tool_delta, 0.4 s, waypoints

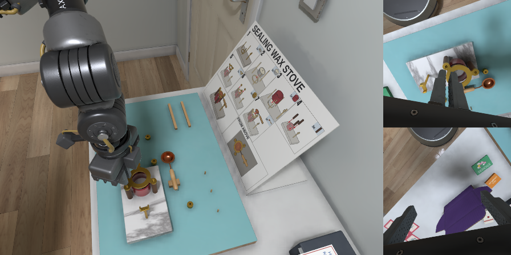R -48 301 -146, 0 100 0, 28 0 96, 110. L -128 517 272, 0 100 0, 27 0 96, 7. Base. Camera 663, 3 78 63, 100 -4 0

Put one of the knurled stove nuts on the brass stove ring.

R501502500500500500500 L500498505501500497502 B500500500
